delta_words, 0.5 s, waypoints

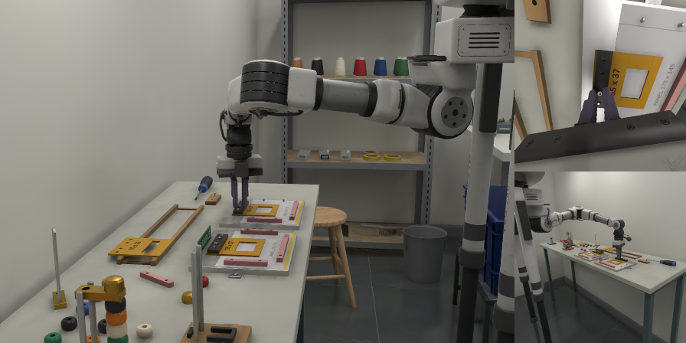R -48 387 1421, 0 100 1, 98 0 19, 13. Base. Camera 425, 0 21 98, 100 1 0

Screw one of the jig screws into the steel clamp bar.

R right 0 ccw 64 B500500500
